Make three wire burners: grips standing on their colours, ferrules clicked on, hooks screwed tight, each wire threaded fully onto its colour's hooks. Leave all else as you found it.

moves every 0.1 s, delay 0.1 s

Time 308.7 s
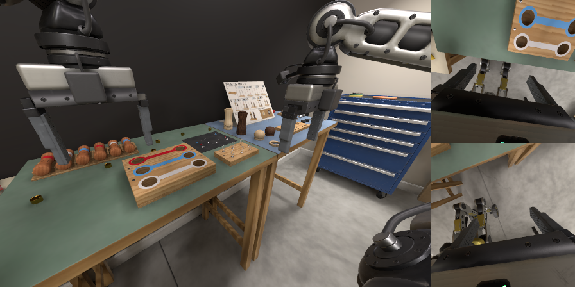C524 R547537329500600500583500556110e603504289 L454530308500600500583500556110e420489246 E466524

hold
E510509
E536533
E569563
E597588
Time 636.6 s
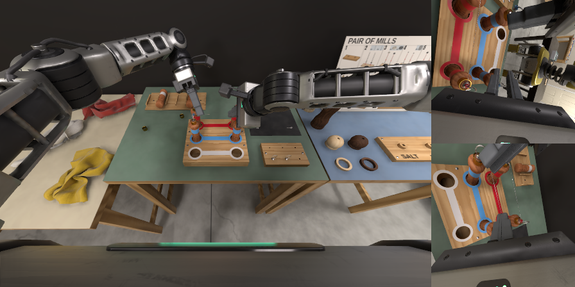C555 R512588341467580550502448585000e599531296 L487585339534572440504435424022e432536310 E500555

R500502499486500500500 L495491505505476514500e468479495
R500502499487500500500e497496503 L495494501507467519500e460476490
R500501499489500500500 L496497497508461522500e461472487
R500501499e498497502 L495498495509457524500e470467487
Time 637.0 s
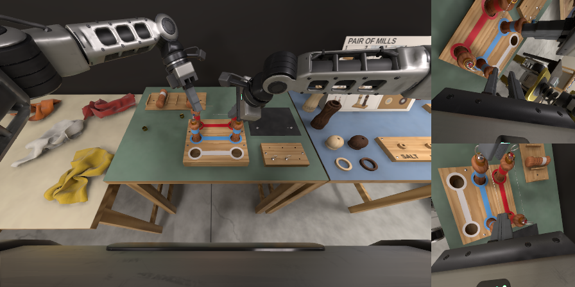C555 R512589341467588534502465594000e597529297 L485582340535587464553450431022e418526306 E500555

L494498494509454525500e483464489
L493496494509454525500e497461492
L493498493508457524500e510465496
L494498495506467518500e514472498
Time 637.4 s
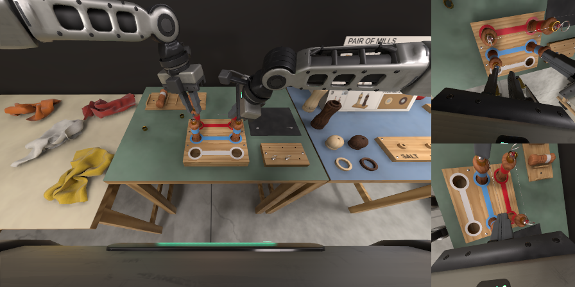C555 R512588341467588533502466594000e596528297 L482581338514599495596485478022e415510303 E500555

L496498497504479512500
L498499498502490506500
L499500499
hold
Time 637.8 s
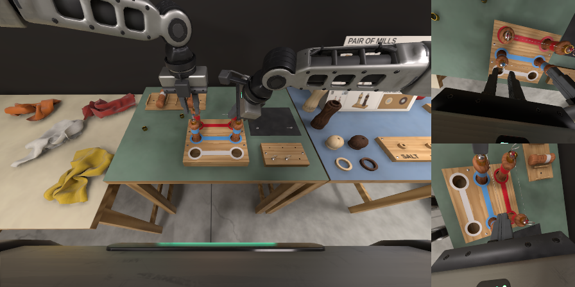C555 R512588341467588533502466594000e596528297 L481580337503600501600497496022e418505302 E500555

hold
hold
L500506500
L500511500
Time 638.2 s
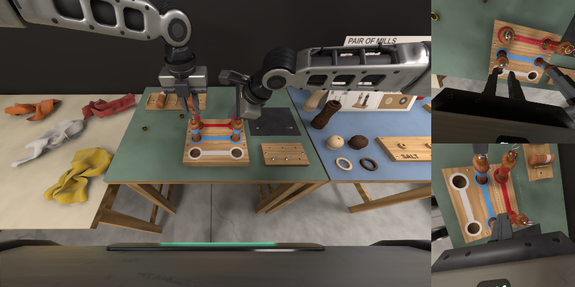C555 R512588341467588533502466594000e596528297 L480581337503600500600497496022e418506303 E500555

L500512500
L500510500
hold
L500502500500499500478
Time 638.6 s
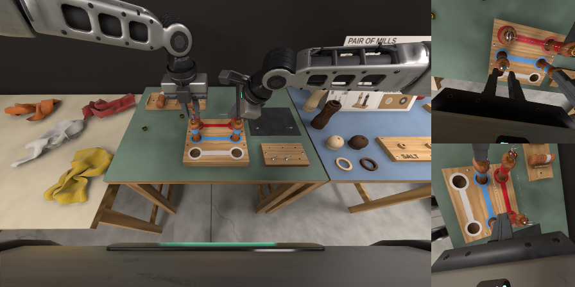C555 R512588341467588533502466594000e596528297 L480585337503600500600497496022e419508303 E500555

hold
L500500500500500500500
L500500500
L500500500500504500500
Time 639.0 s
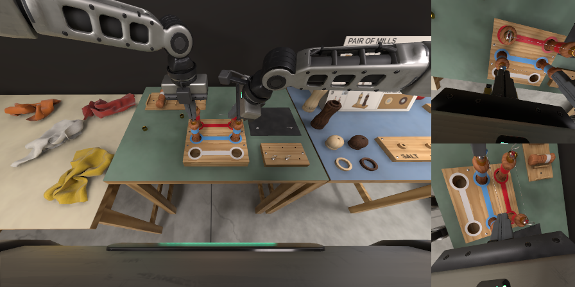C555 R512588341467588533502466594000e596528297 L480585337503600500600497497001e419508303 E500555

L498500500500521499500
L495500500500539498500e490507498
L494500501501549497500e491509499
L494500501501551498500e492508499
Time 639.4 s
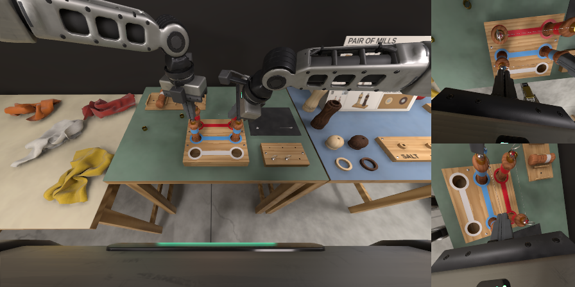C555 R512588341467588533502466594000e597528297 L479585337506600498587494451001e416511303 E500555

L495500502502551499500e495508500
L496500502502550499500e497506500
L497500502502550499500e499506501
L498500502503551500500
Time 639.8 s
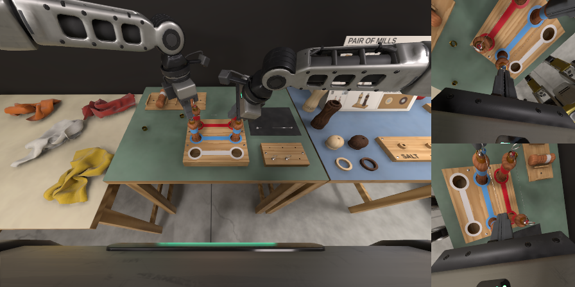C555 R511588341466588533502466594000e596528297 L477585337506600496530494405001e414514303 E500555

L499500503503551501500
L500500503503551501500e505504503
L502500503502551502500
L503500502503551503500
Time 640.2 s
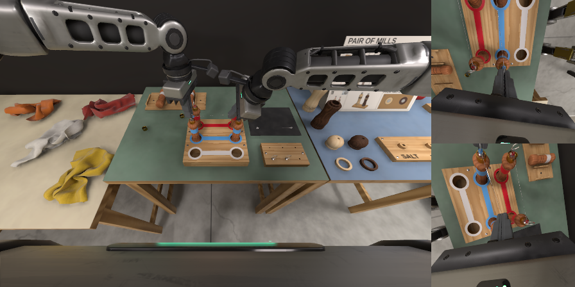C555 R512588341467588533502466594000e596528297 L478585338502600496457497410001e416516304 E500555

L504500502502551503500e510500504
L505500502501551503500e509499503
L506500502501550503500e509500503
L506500501500547503500e509501503
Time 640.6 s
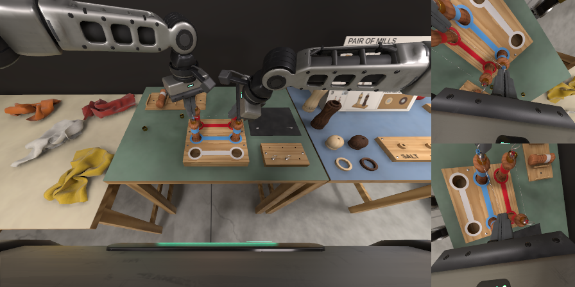C555 R512588341467588533502466594000e596528297 L480585339496600498407496463001e420517306 E500555

L504500501500530502500
L502500501500511500521
hold
hold
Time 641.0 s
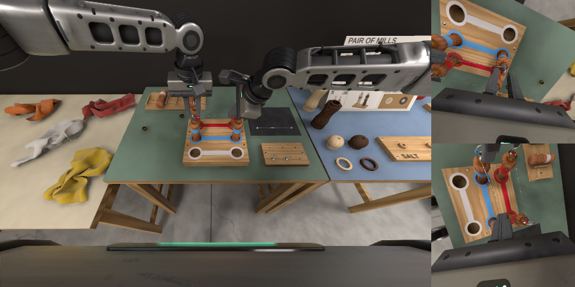C555 R512588341467588533502466594000e596528297 L481585339494600499401494489022e421517307 E500555

hold
R500500500502500500500 L500499500
R500499502513500500500e505498497 L500496500
R500498502525500499500 L500492500
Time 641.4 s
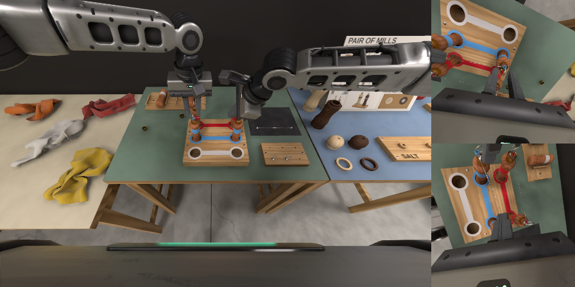C555 R512588341467586540502459591000e597528297 L481585339494600500401494489022e421517306 E500555

R500496501532500499500 L500489499
R499496501533500500500 L500488499
R499495503534499500500 L500490500
R500494503535500500500e500533496
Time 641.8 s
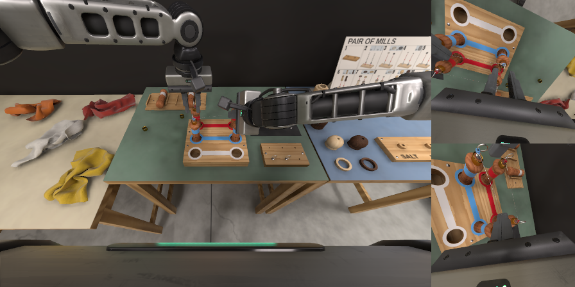C555 R511587342467558574501422562000e599537295 L481580339494600500401494489022e421515306 E500555

R500494502535500500500e496532497
R499494501533500500500
R499495500527500500500
R499496499517500500500 L500500500
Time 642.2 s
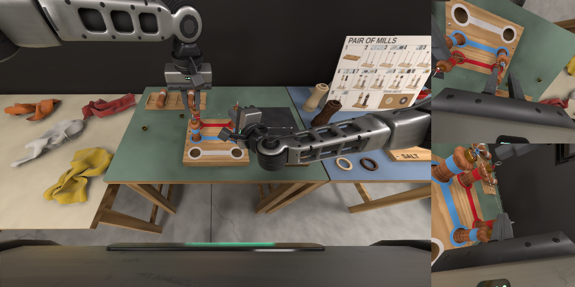C555 R511585342468523592501403525000e598547294 L481580339494600500401494489022e421515306 E500555

R500497500508500499500
hold
hold
hold
hold
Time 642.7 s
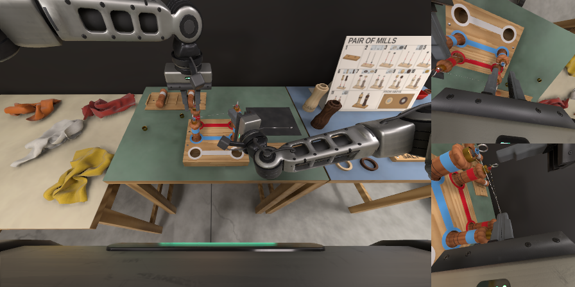C555 R511584342468513594500401514000e597551293 L481580339494600500401494489022e421515306 E500555

hold
R500503501485500500500e507494497 L498497499500498500500
R500505501470500501500 L495494498501495500500
R500504500465500501500 L491493495501490500508
R499504499465500500500 L485494491500483500500
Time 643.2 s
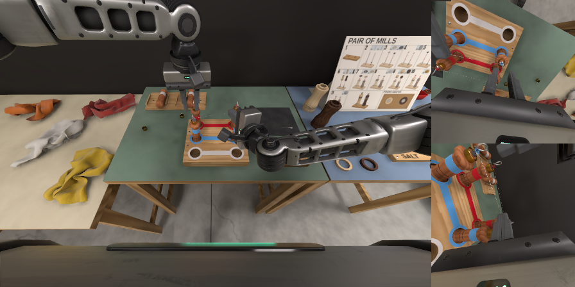C555 R511586342468538587501409541000e599545293 L479578339494600500401494484025e418514305 E500555

R500505498465500500500 L480494489500477500500
R500505497466500501500 L476496487501473499500e476493487
R501505497466500501500 L474499485501470499500e473492484
R500504497465500501500e493490506 L472501484501468500500
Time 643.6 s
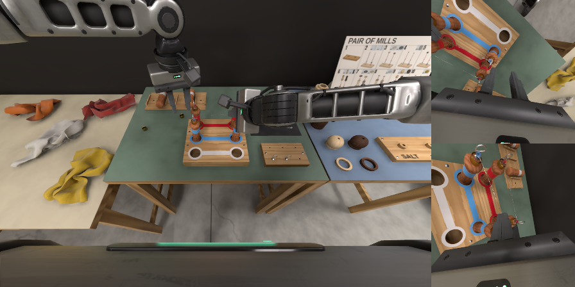C555 R511587342467575558501439579000e599532296 L470576334495600499413496451030e408511300 E500555

R499505496461501501500e487514508 L469502482501464500500
R500507493456500500500e479522512 L466502480501460500500
R499506492454499501500 L464501480501458499500
R499505492454499501500 L464501480501459499500
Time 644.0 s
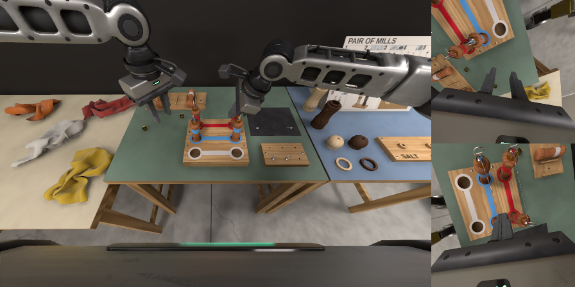C555 R512589341466594507502493600000e590538301 L457577325497600499452498412030e394511290 E500555

R499504492458500501500 L464501480500459500500
R499502493465500501500 L462501479500456500500
R500502494475500500500 L461501478501454499500
R500502496490500500500 L462502478501455499500
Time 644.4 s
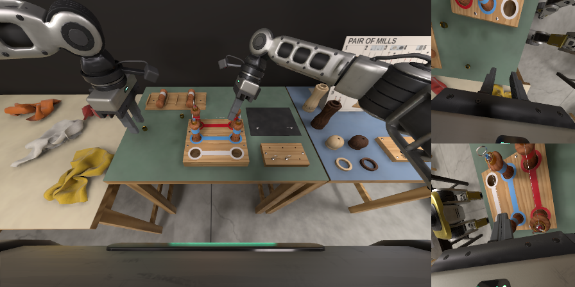C555 R511590338465582455501549587000e574542306 L440577317499600499514499401030e380515274 E500555

R500503498506500499500 L466502480501460500500e479512462
R502503500520501499500 L475501485501471500500e487509471
R501503502530501499500 L485500491500482500500e492504481
R501503503535500499500e538488485 L493500496499491500500e497502493
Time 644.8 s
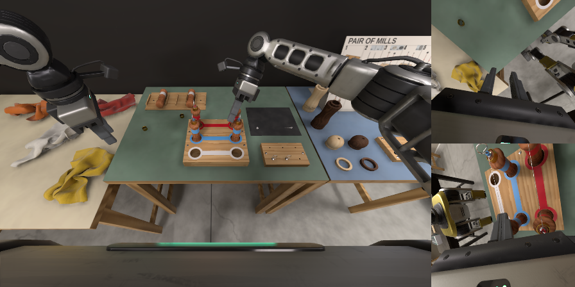C555 R511591337465588467502536593000e584541304 L428578309500600501561500421030e374519261 E500555

R500502503534500500500
R500502502525500500500 L500500500500500501500
R500502501516500500500 L500500500
hold
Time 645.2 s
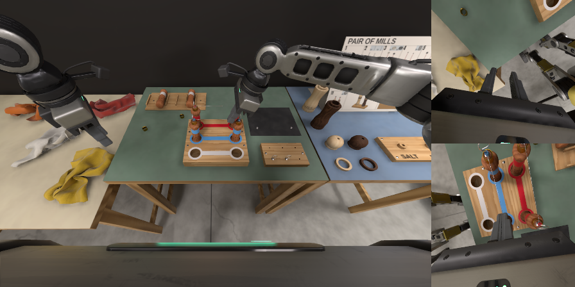C555 R511591338466594504502496600000e592538300 L427578309500600500565500424030e373519261 E500555

R500502500502500500514 L500500501
hold
hold
hold
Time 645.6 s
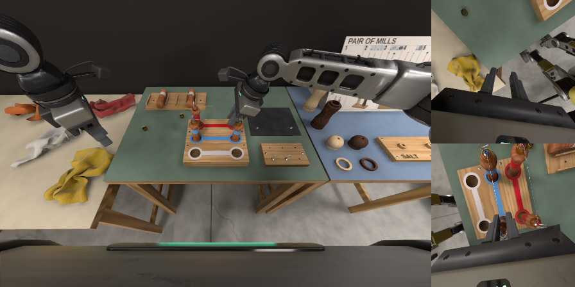C555 R511592338466593511502489599014e594538298 L427578309499600500564501424030e373519260 E500555

hold
hold
hold
hold
